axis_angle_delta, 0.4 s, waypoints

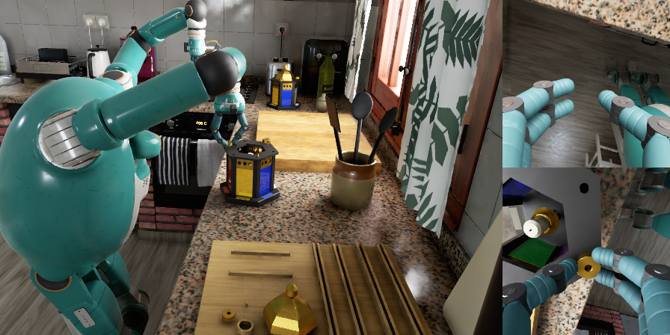R 390 71 167, 0 0 -100, -99 -13 0, 14, tips 0 -16 144, 12 14 144, -12 15 145. L 299 369 281, 0 0 -100, 1 -100 0, 24, tips 0 21 146, 12 -20 146, -12 -20 147. Base. Camera 302 -1084 580, 12 91 -40, 99 -12 3

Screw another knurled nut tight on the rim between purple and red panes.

right position: -0.2 0.0 0.1; rotation: -0.01 0.00 -1.00 16.0; gripper: 0.0; thumb: 0.0 2.8 -1.5; index: 0.0 -1.8 -0.7; middle: 0.0 -2.3 -1.0
left position: -0.1 0.0 0.0; gripper: 2.4; thumb: 0.0 0.0 0.0; index: 0.0 0.0 0.0; middle: 0.0 0.1 0.0
base: 0.0 0.0 0.0
